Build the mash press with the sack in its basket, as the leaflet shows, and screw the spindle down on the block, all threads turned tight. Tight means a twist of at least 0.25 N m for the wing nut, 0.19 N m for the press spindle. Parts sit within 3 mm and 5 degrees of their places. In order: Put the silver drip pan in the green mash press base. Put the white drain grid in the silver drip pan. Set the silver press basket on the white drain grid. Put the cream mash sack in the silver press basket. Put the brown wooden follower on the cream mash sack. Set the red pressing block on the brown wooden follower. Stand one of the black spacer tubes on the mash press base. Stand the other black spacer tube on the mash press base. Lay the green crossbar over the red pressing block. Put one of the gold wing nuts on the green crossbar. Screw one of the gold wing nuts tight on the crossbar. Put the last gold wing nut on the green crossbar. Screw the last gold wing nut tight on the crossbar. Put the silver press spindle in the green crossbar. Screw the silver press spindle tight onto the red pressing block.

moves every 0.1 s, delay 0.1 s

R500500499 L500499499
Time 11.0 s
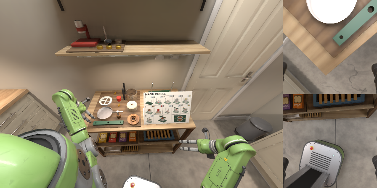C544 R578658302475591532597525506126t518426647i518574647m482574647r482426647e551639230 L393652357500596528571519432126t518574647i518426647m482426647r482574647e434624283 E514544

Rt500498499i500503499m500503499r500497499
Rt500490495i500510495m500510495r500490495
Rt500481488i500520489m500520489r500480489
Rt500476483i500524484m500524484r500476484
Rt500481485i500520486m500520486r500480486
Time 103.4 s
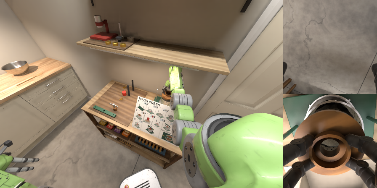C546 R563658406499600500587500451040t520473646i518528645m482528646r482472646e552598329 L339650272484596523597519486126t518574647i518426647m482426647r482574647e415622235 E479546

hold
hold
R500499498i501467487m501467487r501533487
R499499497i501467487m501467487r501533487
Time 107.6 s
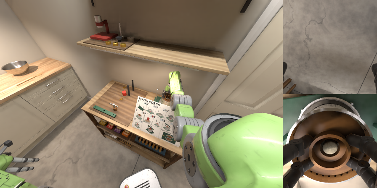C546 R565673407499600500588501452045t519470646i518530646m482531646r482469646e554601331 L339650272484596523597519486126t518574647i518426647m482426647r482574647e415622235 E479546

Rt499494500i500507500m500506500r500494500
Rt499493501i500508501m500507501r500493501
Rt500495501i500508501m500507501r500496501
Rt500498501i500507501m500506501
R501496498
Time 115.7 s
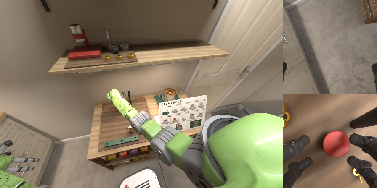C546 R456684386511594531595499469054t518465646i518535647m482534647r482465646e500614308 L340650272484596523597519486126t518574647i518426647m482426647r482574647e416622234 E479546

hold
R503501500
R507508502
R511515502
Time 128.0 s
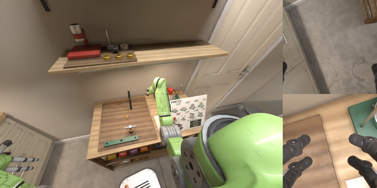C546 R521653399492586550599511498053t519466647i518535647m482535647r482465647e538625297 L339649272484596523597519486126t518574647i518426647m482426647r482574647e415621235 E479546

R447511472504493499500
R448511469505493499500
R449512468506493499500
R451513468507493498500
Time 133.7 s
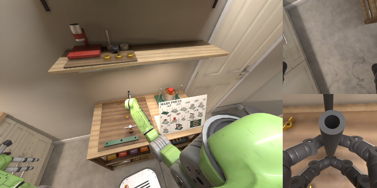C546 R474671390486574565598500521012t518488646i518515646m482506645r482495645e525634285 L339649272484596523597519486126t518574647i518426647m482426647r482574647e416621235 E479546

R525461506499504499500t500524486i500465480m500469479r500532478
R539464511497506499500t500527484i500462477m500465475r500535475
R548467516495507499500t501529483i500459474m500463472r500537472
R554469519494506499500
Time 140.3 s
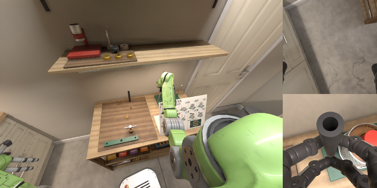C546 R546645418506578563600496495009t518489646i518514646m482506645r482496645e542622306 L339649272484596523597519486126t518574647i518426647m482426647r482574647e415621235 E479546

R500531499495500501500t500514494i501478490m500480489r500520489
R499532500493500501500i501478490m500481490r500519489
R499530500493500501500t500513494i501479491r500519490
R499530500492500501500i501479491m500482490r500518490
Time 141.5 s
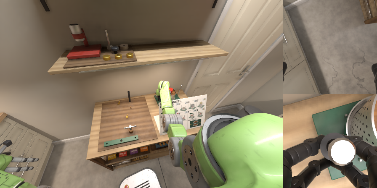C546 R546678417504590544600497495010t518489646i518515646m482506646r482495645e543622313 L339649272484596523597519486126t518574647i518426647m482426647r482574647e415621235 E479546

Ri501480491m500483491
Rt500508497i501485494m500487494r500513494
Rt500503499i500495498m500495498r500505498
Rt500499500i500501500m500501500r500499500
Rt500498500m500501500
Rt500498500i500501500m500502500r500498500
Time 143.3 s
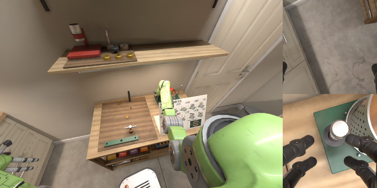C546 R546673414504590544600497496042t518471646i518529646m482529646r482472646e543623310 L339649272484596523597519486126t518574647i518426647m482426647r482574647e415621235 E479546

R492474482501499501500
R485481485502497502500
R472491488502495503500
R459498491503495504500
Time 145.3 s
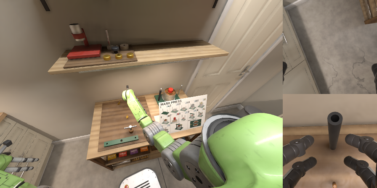C546 R468670407486575565598500521042t518471646i518529646m482529646r482472646e517627300 L340649272484596523597519486126t518574647i518426647m482426647r482574647e416621235 E479546

R502499499
hold
R502500501
hold
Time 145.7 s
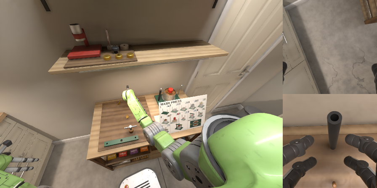C546 R468670407486575565598500521042t518471646i518529646m482529646r482472646e517627300 L340649272484596523597519486126t518574647i518426647m482426647r482574647e416621235 E479546

hold
hold
R505508501501500500500
R507517504
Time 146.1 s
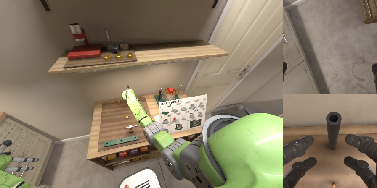C546 R469670408486574565598500521042t518471646i518529646m482529646r482472646e517627300 L340649272484596523597519486126t518574647i518426647m482426647r482574647e416621235 E479546

R504519509
R501518513
R499514512
R499510508
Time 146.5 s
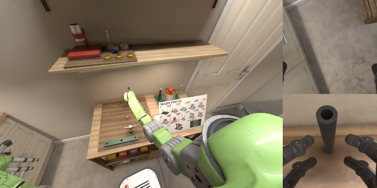C546 R469679412487574566598500520042t518471646i518529646m482529646r482472646e517627304 L339649272484596523597519486126t518574647i518426647m482426647r482574647e416621235 E479546

R500505503
hold
hold
hold
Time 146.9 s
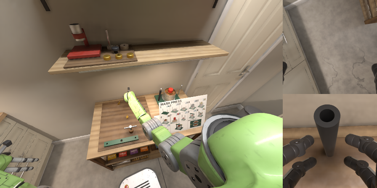C546 R469681414486574566598500521042t518471646i518529646m482529646r482472646e516625306 L340649272484596523597519486126t518574647i518426647m482426647r482574647e416621235 E479546

Rt500502500i500498500m500498500r500502500
Rt500504500i500496500m500496500r500504500
hold
Rt500504500i500496500m500496500r500504500
Rt500504501i500496501m500496501r500504501
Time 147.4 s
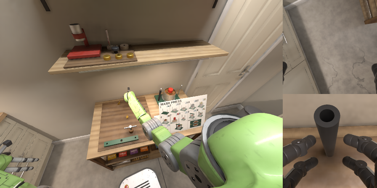C546 R469681414486574566598500521036t518474646i518526646m482526646r482474646e516625306 L340649272484596523597519486126t518574647i518426647m482426647r482574647e416621235 E479546

Rt500504501i500496501m500496501r500504501
Rt500504500i500496500m500496500r500504500
Rt500506500i500495500m500494500r500506500
Rt500506500i500494500m500494500r500506500
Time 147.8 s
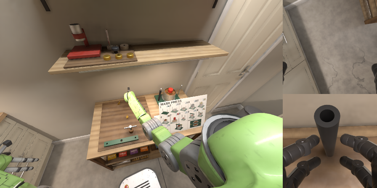C546 R469681414486574566598500521027t518479647i518522647m482522647r482479647e516625306 L340649272484596523597519486126t518574647i518426647m482426647r482574647e416621235 E479546

Rt500505500m500495500r500505500
Rt500506500i500495500m500494500r500506500
Rt500501500i500499500m500494500r500506500
Rm500494500r500505500
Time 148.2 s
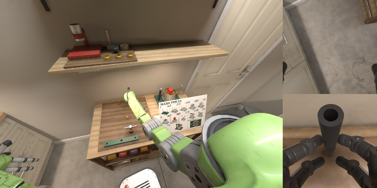C546 R469681414486574566598500521018t518484647i518518647m482515647r482485647e516625306 L340649272484596523597519486126t518574647i518426647m482426647r482574647e416621235 E479546

Rm500494500r500506500
Rm500494500r500506500
Rm500494499r500506499
Rt500508497i500490496m500492496r500508496
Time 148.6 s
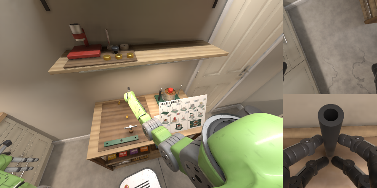C546 R469681414486574566598500521018t518484647i518518647m482509647r482492647e516625306 L340649272484596523597519486126t518574647i518426647m482426647r482574647e416621235 E479546

Rt500519491i500473487m500477486r500523486
Rt500529484i500460476m500465474r500535474
Rt500531482i500458473m500462471r500537471
Rt500524487i500466481m500469479r500530479
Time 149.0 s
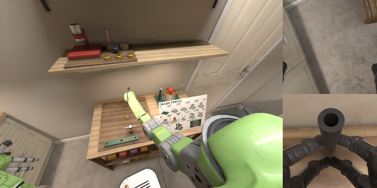C546 R469681414486574566598500521012t518487646i518515646m482505645r482495645e516625306 L340649272484596523597519486126t518574647i518426647m482426647r482574647e416621235 E479546

Rt500517492i500474488m500477487r500522487
R502498499t500513494i500480491m500483491r500517491
R502493500
R501487500
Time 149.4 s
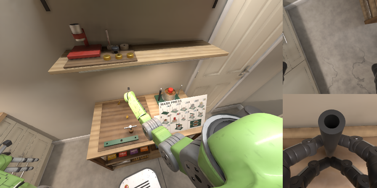C546 R469681414486574566598500521012t518487646i518515646m482505645r482495645e516626306 L340649272484596523597519486126t518574647i518426647m482426647r482574647e416621235 E479546

R501479499
R502471498
R502463498t500515493i500477490m500481489r500519489
R504458494t500518491i500473487m500477486r500523486
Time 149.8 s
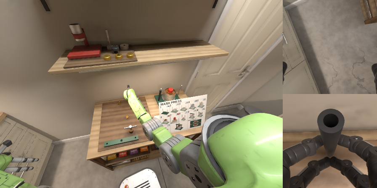C546 R469672414486574566598500521013t518487646i518515646m482505645r482495645e516625305 L340649272484596523597519486126t518574647i518426647m482426647r482574647e416621235 E479546

R510456484t500521489i500469484m500473483r500527483
R516457474t500524488i500466481m500469480r500530480
R521458467t500526485i500462477m500466476r500534476
R523458463t500529483i500459474m500463472r500537472
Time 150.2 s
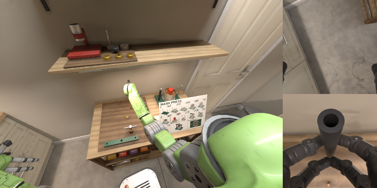C546 R473654407486574566598500521012t518487646i518515646m482505645r482495645e519624300 L340649272484596523597519486126t518574647i518426647m482426647r482574647e416621235 E479546

R522459463
R520462466
R516469471499501499500
R512477478
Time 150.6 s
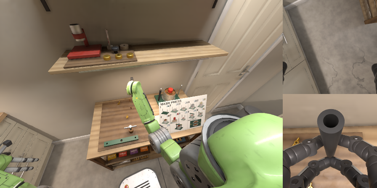C546 R481636392486573566598500521011t518488645i518515646m482505645r482495645e524625291 L339649272484596523597519486126t518574647i518426647m482426647r482574647e415621235 E479546

R507487488499501500500
hold
Rt501526486i500462477m500466476r500534476
Rt501520490i500470484m500474483r500526483
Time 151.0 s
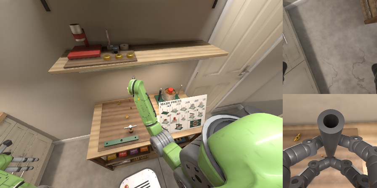C546 R485630386487574566598500520011t518488645i518515646m482505645r482495645e526624288 L339649272484596523597519486126t518574647i518426647m482426647r482574647e415621235 E479546

Rt500514494i500479490m500482490r500518490
Rt500513495i500480491m500483491r500517491 B499496500
B496489500
B493481501
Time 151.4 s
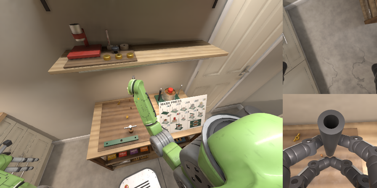C546 R485630386487574566598500520012t518487646i518515646m482505645r482495645e526624288 L340649272484596523597519486126t518574647i518426647m482426647r482574647e416621235 E479546

B491473501
R507499499 B489466501
B487459502
B485454502
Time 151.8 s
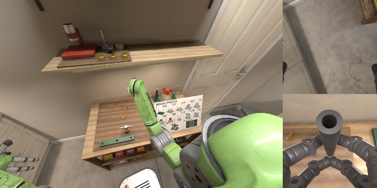C546 R486630386487574566598500520012t519486646i518515646m482505645r482495645e528624288 L341649272485596523597519486126t518574647i518426647m482426647r482574647e418622235 E479546

B483449502
B482444502
B481440503
B479437503
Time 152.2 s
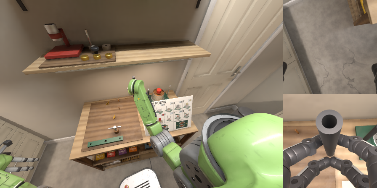C546 R485630386487574566598500520012t519486646i518515646m482505645r482495645e527624288 L340649272485596523597519486126t518574647i518426647m482426647r482574647e417621235 E479546

B478435503
B478434502
B479434502
B479434503
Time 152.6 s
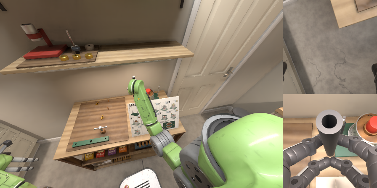C546 R485630386487574566598500520012t519486646i518515646m482505645r482495645e526624288 L340649272484596523597519486126t518574647i518426647m482426647r482574647e416621235 E479546

B479436503
B480439502
B481443502
Rt500515493i501481492 B482447502
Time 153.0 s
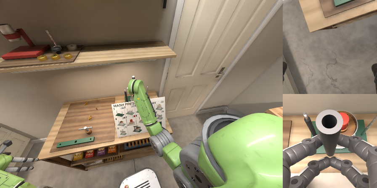C546 R484630386487574566598500520012t519486646i518515646m482505645r482495645e525624288 L339649272484596523597519486126t518574647i518426647m482426647r482574647e415621235 E479546

B484452502
B487458502
B489465502
B491472501
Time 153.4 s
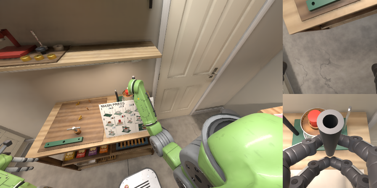C546 R484630386486574566598500520012t519487646i518515646m482505645r482495645e524624288 L339649272484596523597520486126t518574647i518426647m482426647r482574647e414622236 E479546

B493479501
B495486501
hold
hold
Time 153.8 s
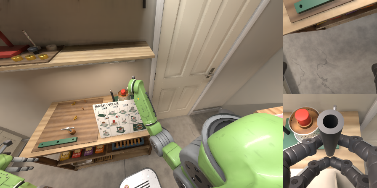C546 R484630386487574566598500520012t519487646i518515646m482505645r482495645e524624288 L339649272484596523597520486126t518574647i518426647m482426647r482574647e414621235 E479546

hold
hold
hold
Ri501480492
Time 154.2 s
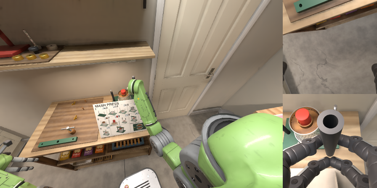C546 R485630386487574566598500520012t519487646i518515646m482505645r482495645e526624288 L340649272485596523597519486126t518574647i518426647m482426647r482574647e416621235 E479546

Ri501480492
Ri501480492
Rt500514494i501480491
Ri501480491
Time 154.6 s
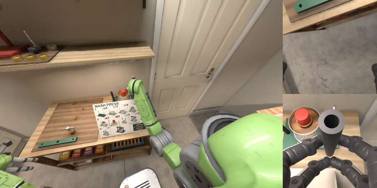C546 R485630386487574566598500520012t519487646i518515646m482505645r482495645e525624288 L339649272484596523597519486126t518574647i518426647m482426647r482574647e415621235 E479546

Ri501480491 E501500
Ri501480491 E516499
Ri502480491 E544497
Ri502480492 E577496
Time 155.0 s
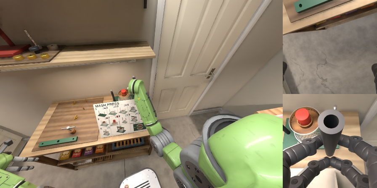C546 R487630386488574566598500518012t519487646i518515646m482505645r482495645e527624288 L340649275485596523597519484126t518574647i518426647m482426647r482574647e416621236 E480546

Ri502480492 E600494
Ri502480492 E605494
Ri500480491m500483491r500517491 E589495
Rm500484491r500516491 E558497
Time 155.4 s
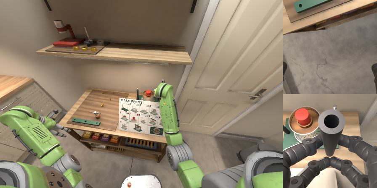C545 R545630380513574566598500481012t519487646i518515646m482505645r482495645e546625274 L367649330494596527584519450126t518574647i518426647m482426647r482574647e424622267 E501545

hold
Rm500485491r500515491
hold
Rm500486491r500514491
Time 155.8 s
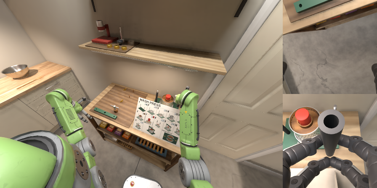C545 R573631368526574562593500462012t519487646i518515646m482505645r482495645e553625264 L390650354500596528573519434126t518574647i518426647m482426647r482574647e432622281 E513544

hold
Rm500487492r500513492
R502499499m500486492r500514492
R508497503
R516494508499501500500m500485493r500515493
R527492513498501500500
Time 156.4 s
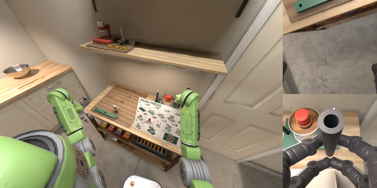C545 R575630369526574562592500462012t519487646i518515646m482505644r482495644e554625264 L390650354500596528572519434126t518574647i518426647m482426647r482574647e433622281 E513544

R534490517498501500500t499516493i500478490m500482491r500518491
R534489517498501500500t499519491i500474487m500478488r500522488
R530489514t500521489i500470484m500474485r500526485
R520495514499500500500t500524487i500466481m500470481r500529481
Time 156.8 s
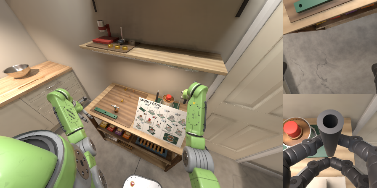C545 R588626376527576559592498460012t518487646i518515646m482505644r482495644e559618274 L390650354500596528572519434126t518574647i518426647m482426647r482574647e433622281 E513544

R510500514t501526485i500463478m500467478r500533478
R504501509t500529483i502459474m500464474r500536474
Rt500528483i502460474
R500499499t500526485i502462476m500466476r500534476
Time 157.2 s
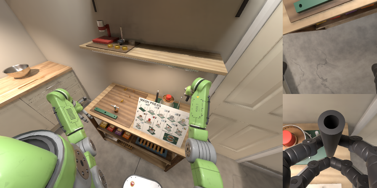C545 R594626382527577558592498460011t518488646i518515646m482505644r482495644e562615279 L390650354500596528572519434126t518574647i518426647m482426647r482574647e432622281 E513544

Rt500520490i502470484m500473484r500527484
Rt500514494i502478490m500481490r500519491
Rt500512495i502480492m500483492r500516492
R500500505i502480492
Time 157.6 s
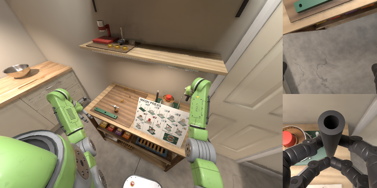C545 R594626382527577558592498460011t518488646i518515646m482505645r482495645e562615280 L390650354500596528572519434126t518574647i518426647m482426647r482574647e433622281 E513544

R498501517502498499500i502480491r500517491
R497502527503496499500i502480491
R497502530503496500500t500517492i502476488m500478488r500521488
R497503526503497500500t500520490i502472485m500475484r500525485
